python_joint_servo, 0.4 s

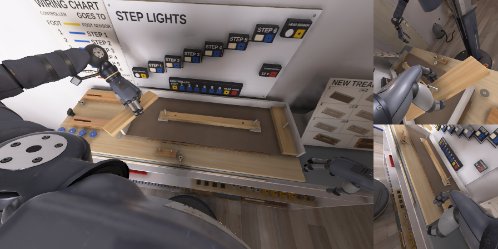R joints 8 90 -24 122 102 -44 -36, 397 -314 993, 0 0 -100, 53 85 0, 60, tips 15 9 124, 24 84 125, 6 84 125, -10 40 66, -21 39 60. L joints 62 91 -73 103 126 -80 -94, 354 407 1016, 0 0 -100, 17 99 -1, 53, tips 15 -11 124, 23 -78 125, 6 -78 126, -10 -43 56, -22 -42 50. Torso joints 770. Base. Head 26 56. Camera 114 31 1469, 50 25 -83, 44 -90 0
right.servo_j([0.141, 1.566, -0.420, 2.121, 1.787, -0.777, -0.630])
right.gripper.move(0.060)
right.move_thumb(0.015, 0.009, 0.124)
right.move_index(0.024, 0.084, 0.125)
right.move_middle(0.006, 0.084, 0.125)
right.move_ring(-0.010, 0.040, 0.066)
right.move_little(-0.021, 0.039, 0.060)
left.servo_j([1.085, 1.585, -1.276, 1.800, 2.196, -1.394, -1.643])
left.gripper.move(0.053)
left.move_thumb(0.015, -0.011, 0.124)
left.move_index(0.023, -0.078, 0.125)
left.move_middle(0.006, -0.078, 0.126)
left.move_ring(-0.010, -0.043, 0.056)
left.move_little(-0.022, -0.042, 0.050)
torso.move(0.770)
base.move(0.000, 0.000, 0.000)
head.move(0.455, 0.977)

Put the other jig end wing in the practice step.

right.move_middle(0.006, 0.085, 0.125)
right.move_little(-0.021, 0.039, 0.059)
left.servo_j([1.053, 1.560, -1.286, 1.764, 2.180, -1.188, -1.443])
left.gripper.move(0.038)
left.move_thumb(0.015, -0.033, 0.121)
left.move_index(0.022, -0.068, 0.124)
left.move_middle(0.006, -0.067, 0.123)
left.move_ring(-0.010, -0.042, 0.056)
head.move(0.452, 0.978)
